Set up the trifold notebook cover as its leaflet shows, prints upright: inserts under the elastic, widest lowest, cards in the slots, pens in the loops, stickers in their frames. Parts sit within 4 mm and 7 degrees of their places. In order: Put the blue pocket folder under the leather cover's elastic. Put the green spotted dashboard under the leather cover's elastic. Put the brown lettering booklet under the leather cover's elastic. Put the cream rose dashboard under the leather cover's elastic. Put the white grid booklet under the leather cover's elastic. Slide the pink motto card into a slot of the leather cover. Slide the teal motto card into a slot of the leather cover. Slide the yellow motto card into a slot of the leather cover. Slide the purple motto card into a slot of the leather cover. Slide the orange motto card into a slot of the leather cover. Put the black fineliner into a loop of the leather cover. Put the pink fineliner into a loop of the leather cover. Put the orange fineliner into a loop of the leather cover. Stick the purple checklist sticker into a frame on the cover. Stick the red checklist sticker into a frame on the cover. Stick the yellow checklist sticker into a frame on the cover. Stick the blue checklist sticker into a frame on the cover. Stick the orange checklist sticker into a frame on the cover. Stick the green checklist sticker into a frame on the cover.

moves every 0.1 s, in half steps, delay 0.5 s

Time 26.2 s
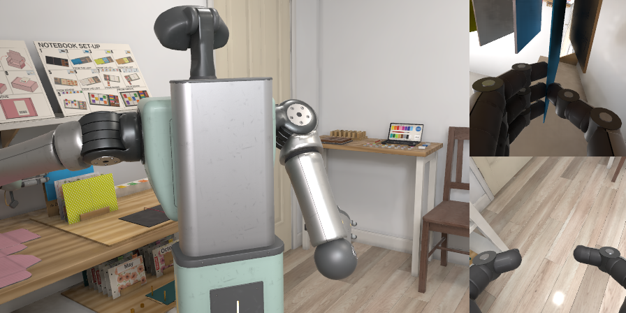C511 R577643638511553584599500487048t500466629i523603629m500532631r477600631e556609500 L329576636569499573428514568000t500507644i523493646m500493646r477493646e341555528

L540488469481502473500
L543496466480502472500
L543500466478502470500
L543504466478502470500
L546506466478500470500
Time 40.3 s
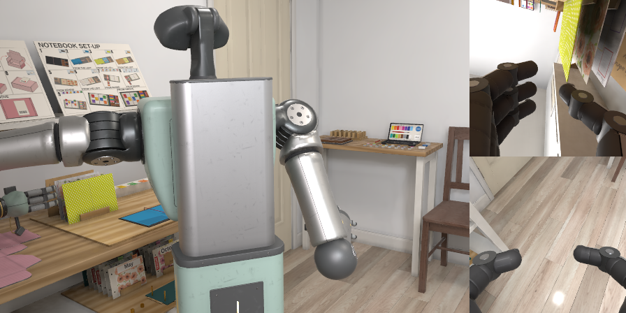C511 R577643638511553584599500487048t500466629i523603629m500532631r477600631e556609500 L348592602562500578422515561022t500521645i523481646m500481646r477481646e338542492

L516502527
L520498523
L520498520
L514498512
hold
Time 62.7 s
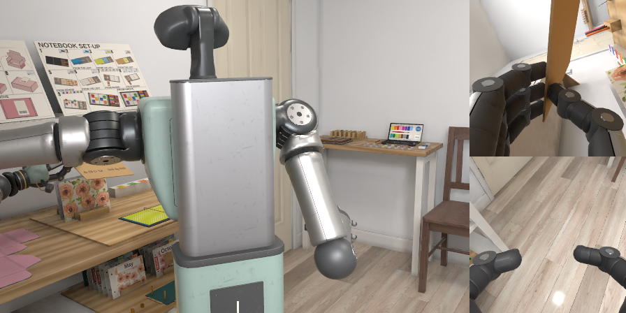C511 R577643638511553584599500487048t500466629i523603629m500532631r477600631e556609500 L366573612566486574480591536000t500508644i523493646m500493646r477493646e338541493

L547560470479500484500
L534542479485500490500
L525526487491500495500
L515516492494500498500
L507506495
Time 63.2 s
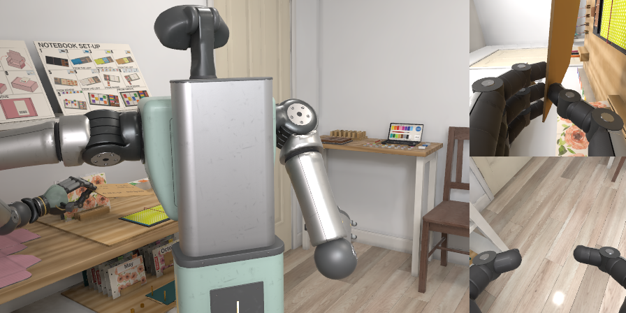C511 R577643638511553584599500487048t500466629i523603629m500532631r477600631e556609500 L382593602562492578497599513000t500508644i523493646m500493646r477493646e339543491

hold
hold
L508508507490500505500
L514520515481500513500
L517522517478500516500
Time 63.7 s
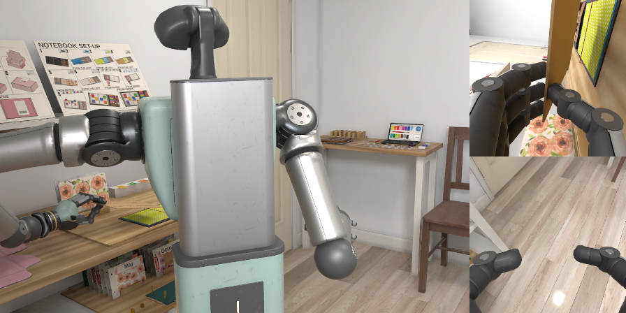C511 R577643638511553584599500487048t500466629i523603629m500532631r477600631e556609500 L387601599562495578503600504000t500508644i523493646m500493646r477493646e339544491

L517524517478500516500
L520516523485500511500
L523510525489500509500
L520510520484500513500
L511512509476500519500
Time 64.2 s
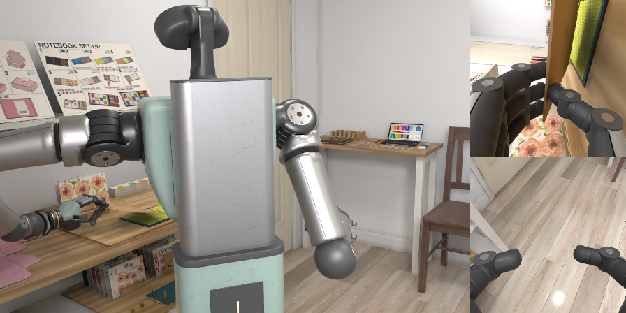C511 R577643638511553584599500487048t500466629i523603629m500532631r477600631e556609500 L389605601562508578496600493000t500508644i523493646m500493646r477493646e339543490

L504514501472500523500
L501514498471502525500
L500514497469502526500
L501514498469500523500
L504512501470500522500
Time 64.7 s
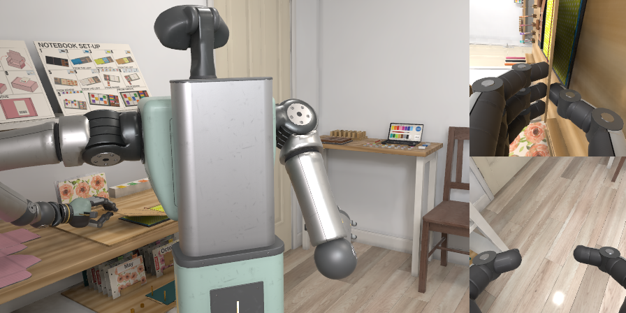C511 R577643638511553584599500487048t500466629i523603629m500532631r477600631e556609500 L393610607559528575483596477000t500508644i523493646m500493646r477493646e338542492

L509510505473500522500
L514506512483500514500t500483492i500506498m500506498r500508498
L517502517
L511502512e496502520
Le498496511
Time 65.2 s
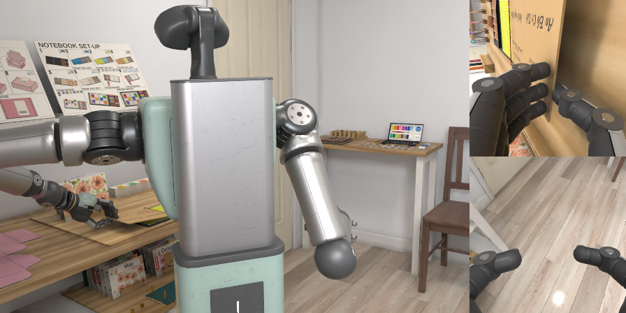C511 R577643638511553584599500487048t500466629i523603629m500532631r477600631e556609500 L393614606550559563464581453000t500511646i523494646m500494646r477494645e338540494

hold
L503500497
L503500497497502503500t500485493i500504499m500504499r500505498
L503498500491502508500t500495498i500501500m500501500r500502500
L503496500484500513500t500501500i500500499m500499500r500499500
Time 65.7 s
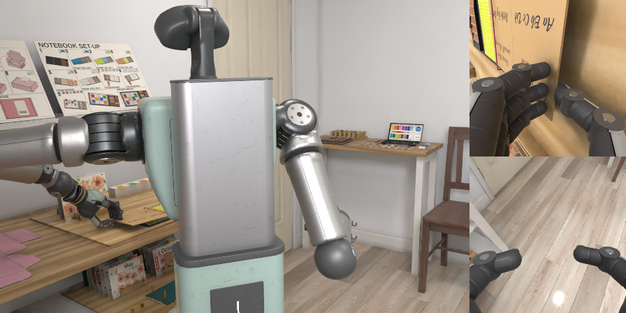C511 R577643638511553584599500487048t500466629i523603629m500532631r477600631e556609500 L395615609546566559460575448002t500513647i523494646m500494646r477494646e337541500

L504494501480500514500i500499500
L504494501480500514500m500499500r500499500
L504494501483500514500t500500499i500499500m500499500r500499500
L503496503487500512500t500501499i500497500m500497500r500497500
L504498501489502509500t500504498i500492500m500492500r500492500
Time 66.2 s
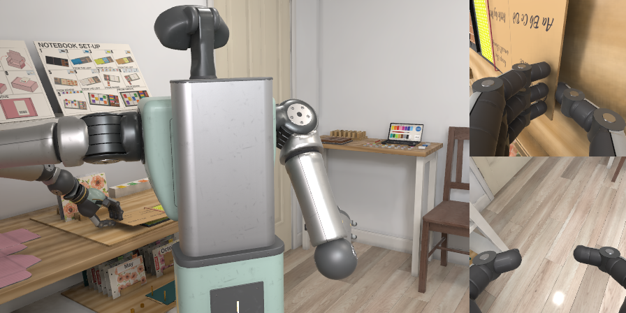C511 R577643638511553584599500487048t500466629i523603629m500532631r477600631e556609500 L395615609543571555456570444004t500515647i523493646m500493646r477493646e337541502

L503498500491502508500t500507497i500489500m500489500r500488500
L498496496496502502500t500505498i500492501m500492500r500491500
L494496489504506495500t500502499i500495501r500495500
L493496483509512492500r500499500
L497496479512518489500t500499500
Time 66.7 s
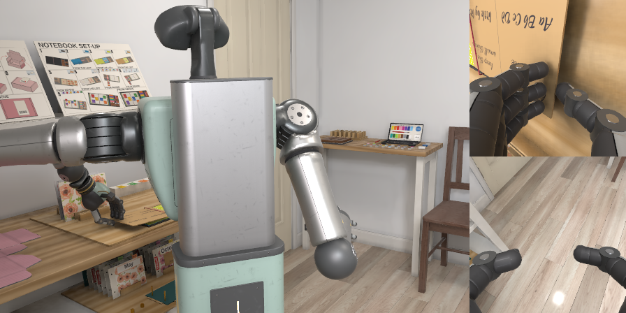C511 R577643638511553584599500487048t500466629i523603629m500532631r477600631e556609500 L396615610535582544449557435010t500518647i523490646m500489646r477489646e337541513

L501496477513522488500
L505496476512524486500
L511498475512526486500
L514498478512528486500
L513498482509524489500
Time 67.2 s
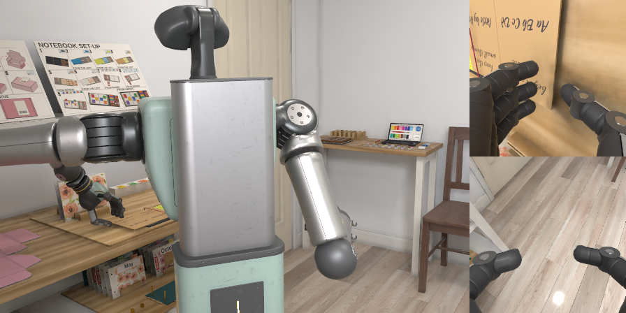C511 R577643638511553584599500487048t500466629i523603629m500532631r477600631e556609500 L395614607542579544446561442022t500522645i523482647m500481646r477481646e337541508

L509498487507516492500
L509498489504512495500
L507498492503508497500
hold
hold
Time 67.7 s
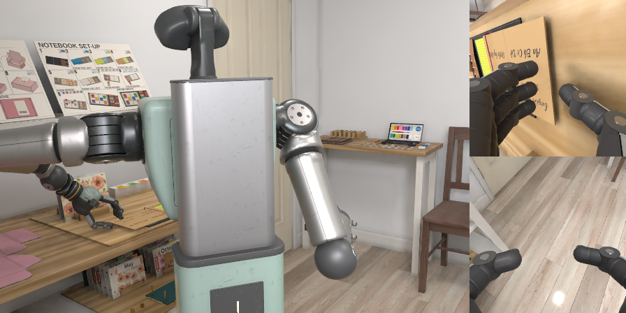C511 R577643638511553584599500487048t500466629i523603629m500532631r477600631e556609500 L397614601561569539442572462022t500521645i523481647m500481646r477481646e337541502

hold
L510500504
L518502510
L521502513
L521500513
L521500513
